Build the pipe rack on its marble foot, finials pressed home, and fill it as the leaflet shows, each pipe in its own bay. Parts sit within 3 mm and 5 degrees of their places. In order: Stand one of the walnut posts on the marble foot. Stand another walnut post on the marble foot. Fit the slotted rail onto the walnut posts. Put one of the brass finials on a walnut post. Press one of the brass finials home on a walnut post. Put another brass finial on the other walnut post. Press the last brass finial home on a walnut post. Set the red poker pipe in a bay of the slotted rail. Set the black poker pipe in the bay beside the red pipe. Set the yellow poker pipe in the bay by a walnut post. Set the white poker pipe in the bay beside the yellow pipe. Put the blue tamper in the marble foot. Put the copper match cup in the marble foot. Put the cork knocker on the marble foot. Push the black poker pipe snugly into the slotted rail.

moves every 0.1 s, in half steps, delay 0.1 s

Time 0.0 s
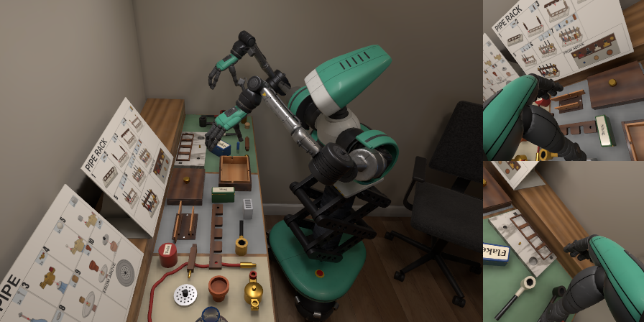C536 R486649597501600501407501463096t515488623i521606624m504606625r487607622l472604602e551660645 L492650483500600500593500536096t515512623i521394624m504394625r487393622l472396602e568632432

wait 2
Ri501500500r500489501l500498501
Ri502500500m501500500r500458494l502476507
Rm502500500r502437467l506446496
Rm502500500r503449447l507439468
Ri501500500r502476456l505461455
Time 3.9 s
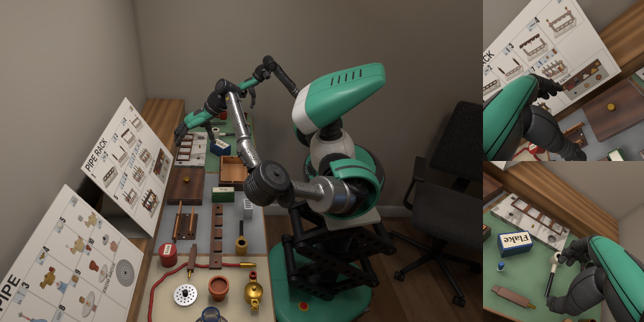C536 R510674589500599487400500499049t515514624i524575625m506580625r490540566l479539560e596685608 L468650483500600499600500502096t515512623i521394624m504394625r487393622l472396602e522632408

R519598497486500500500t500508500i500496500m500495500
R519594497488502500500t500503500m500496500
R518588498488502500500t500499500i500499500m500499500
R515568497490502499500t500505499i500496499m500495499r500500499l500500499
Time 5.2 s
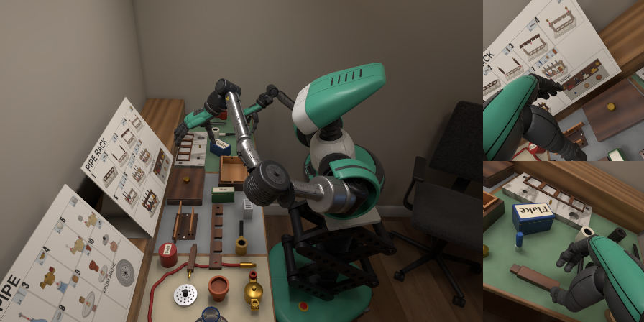C536 R516702587500597474400500499032t515524624i524570626m506570625r490540567l479539559e610700595 L468650482500600499600500502096t515512623i521394624m504394625r487393622l472396602e521632408

R501530494
R501538494
R501542497
R502538499
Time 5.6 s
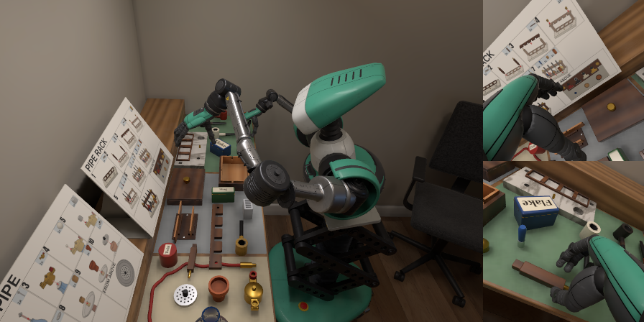C536 R516709586500597474400500499032t515524624i524570626m506570625r490540566l479539559e613702592 L468650482500600499600500502096t515512623i521394624m504394625r487393622l472396602e521632408

R500526500
R500514500
hold
hold
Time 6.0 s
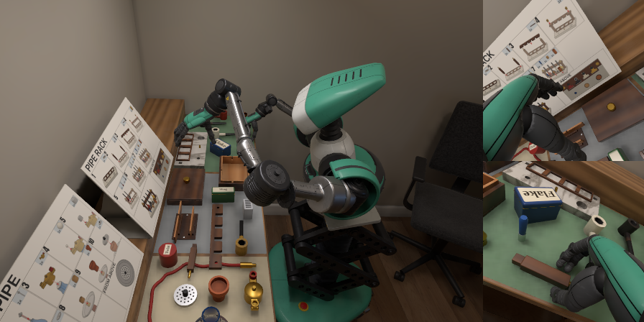C536 R516712586500597474400500499032t515524624i524570626m506570625r490540566l479539559e614703590 L468650482500600499600500502096t515512623i521394624m504394625r487393622l472396602e521632408

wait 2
R500500500
R500502500
R500506500e506494501
R500508500
R500508500
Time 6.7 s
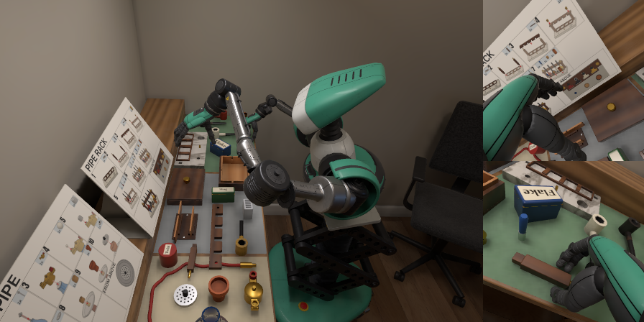C536 R516713586500597474400500499032t515524624i524570626m506570625r490540566l479539559e615703590 L468650482500600499600500502096t515512623i521394624m504394625r487393622l472396602e522632408

R500508500
R500498500
Rm500501502
hold
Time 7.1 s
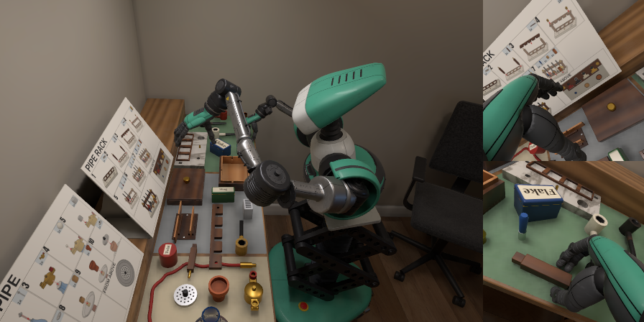C536 R516713586500597474400499499032t515524624i524570626m506570625r490540566l479539559e615703590 L468650482500600499600500502096t515512623i521394624m504394625r487393622l472396602e521632408

R502500499
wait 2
R500504500m501500500
R500506500t500502501i500496500m500496500
Rt500504501i500494500m500495500
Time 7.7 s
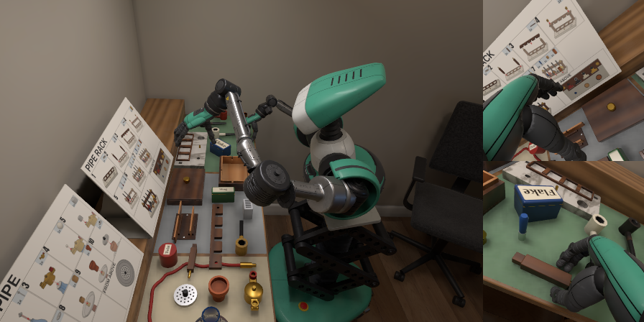C536 R516713586499597474400499499032t515524624i524570626m506570625r490540566l479539559e615703590 L468650482500600499600500502096t515512623i521394624m504394625r487393622l472396602e522632408

Rt500504500i500494500m500495500
Rt500506500i500494500m500495500
Rt500506500i500494500m500495500
Ri500494500m500495500
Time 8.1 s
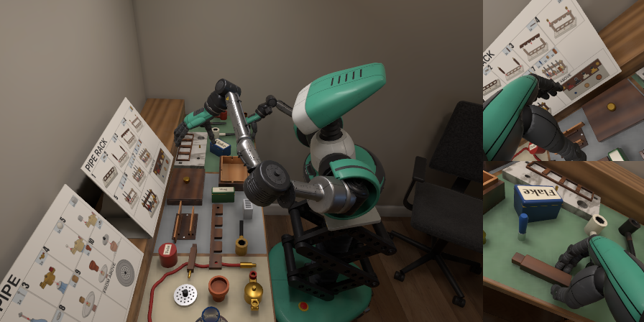C536 R515713586499597474400499499020t515529625i524562626m507565625r490540566l479539559e615703590 L468650482500600500600500502096t515512623i521394624m504394625r487393622l472396602e521632408

Rt500500499i500499499m500495500
Rt500499499m500495500
Rm500495500
Rt500501500m499500500
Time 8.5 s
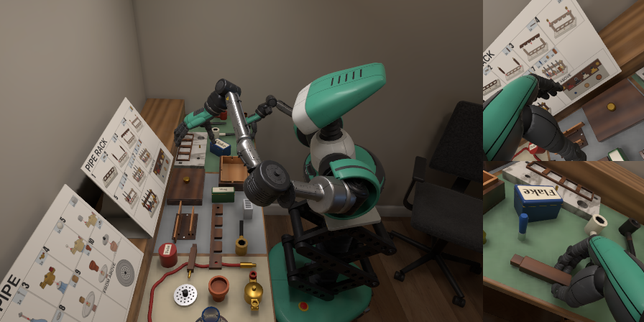C536 R515713586499597474400499499019t515528624i524561625m507561625r490540566l479539559e615703590 L468650482500600500600500502096t515512623i521394624m504394625r487393622l472396602e521632408

Rt501512497i499495499m499497498r500501499
Rt502523493i498490497m499492496r500500497l500500498
Rt503529489i497486495m499488495l501500497
Rt503527490r500500497
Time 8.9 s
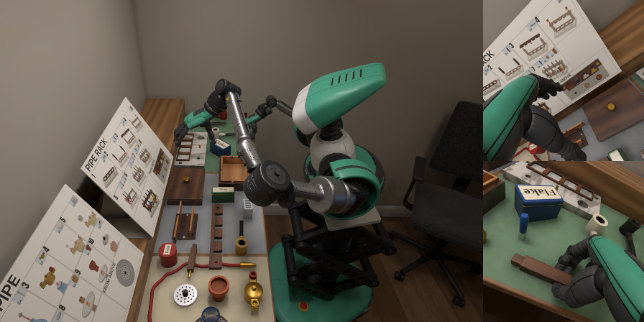C536 R516714586499597474400499499015t515531624i524561625m506561624r490540564l479539558e615703590 L468650482500600500600500502096t515512623i521394624m504394625r487393622l472396602e522632408

Ri498486495m499487495r500500497l501501497
Rr500500497
Rr500500497l500500498
Rr500501497l500500498
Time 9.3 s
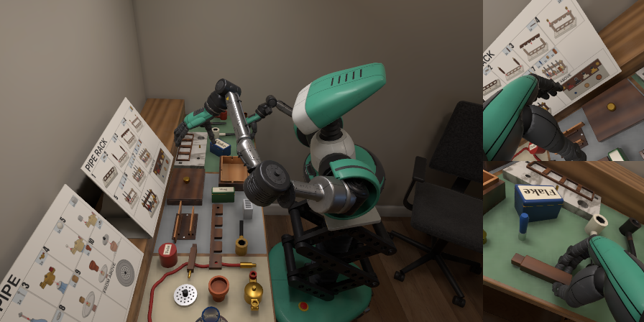C536 R516714586499597474400499499014t515531624i524560625m506561624r490540561l479540555e615703590 L468650482500600500600500502096t515512623i521394624m504394625r487393622l472396602e522632408

R503498501
R503490501501502497500
R500470500r500501498l500501498
R500442500t502519494i498490497m500492497
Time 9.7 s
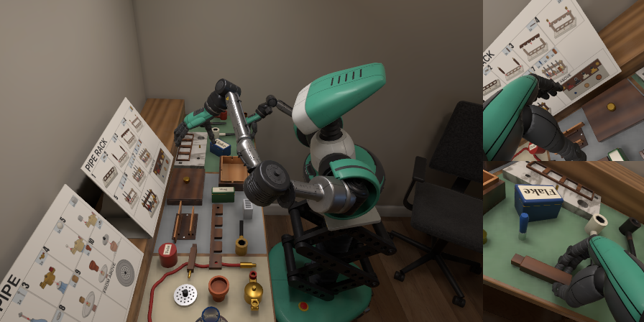C536 R516713586500597474400500500014t515531624i524560625m506561625r490541558l479540553e614702591 L468650483500600499600500502096t515512623i521394624m504394625r487393622l472396602e521632408

R500418500t502518494
R500400500r499501499l500501499
R492402498498500504500t502521493i498489496m499490496
R480420499498500511500t502524491i498487495m499489495r499502499
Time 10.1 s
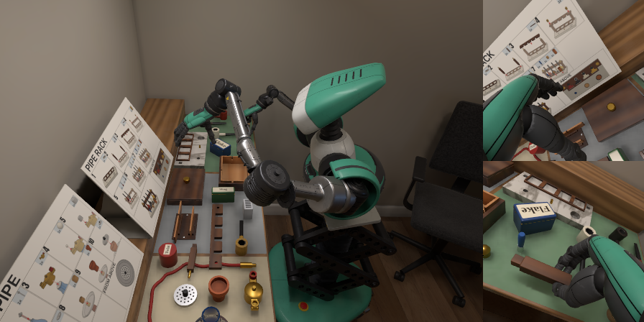C536 R516696586500597475400500500015t515531624i523561625m506561625r490542556l478541551e607698598 L468650482500600499600500502096t515512623i521394624m504394625r487393622l472396602e522632408

R464448500499498520500t503526489i498486494m499488494
R451474501501498531500t502519493i499490496m500491496
R442490499502498537500
R437496498505498540500t502522492i498488496m500490496e501524483
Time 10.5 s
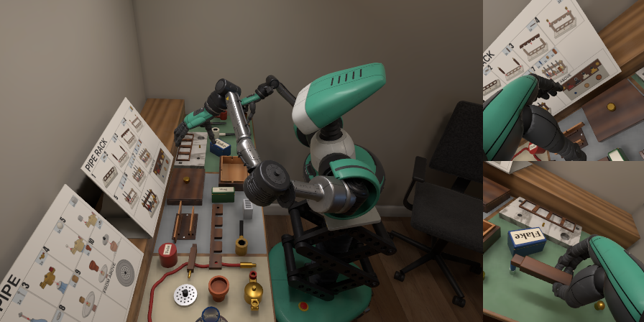C536 R506687586482595474402481499015t514531624i524560625m506561625r489543556l478542551e603699599 L468650482500600499600500502096t515512623i521394624m504394625r487393622l472396602e521632408

R438496497509498539500t503525490i498487495m499489495
R440498496513498539500t503527490
R443498497517498537500m499488495
R445496496518498536500i497487495
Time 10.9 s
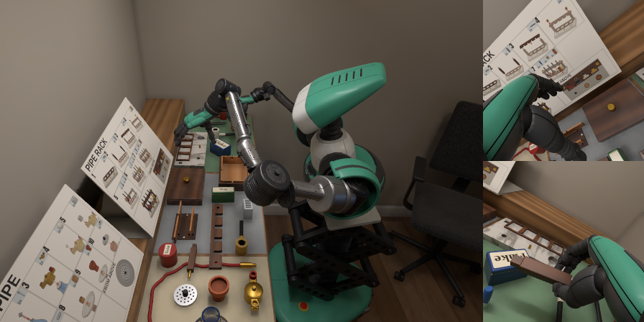C536 R494686585462590480409460495014t514531624i524560625m506561625r489543556l478542551e602702597 L468650482500600499600500502096t515512623i521394624m504394625r487393622l472396602e522632408

R447496496521496536500
R452496496523496535500
R455498496525496534500
R456498495524496532500
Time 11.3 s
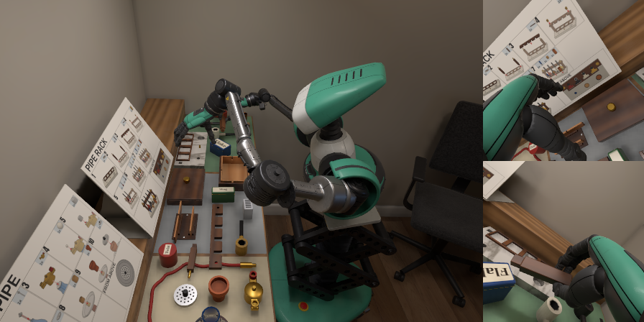C536 R483684585442581490421441486014t514531624i524560625m506561625r489543556l478542551e600705594 L468650482500600499600500502096t515512623i521394624m504394625r487393622l472396602e522632408

R459498496525494531500
R460496497527494530500
R463498498527494527500
R465498497529492526500
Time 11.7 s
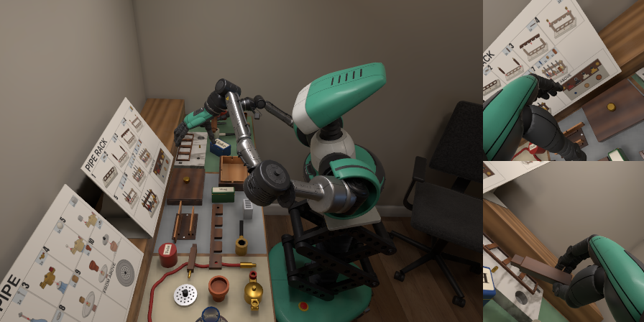C536 R473683584425566502437429469014t514531624i524560625m506561625r489543556l478542551e598707594 L468650482500600499600500502096t515512623i521394624m504394625r487393622l472396602e522632408

R466498499529492526500
R466498499531490525500
R467498500530490524500
R469500501531490523500
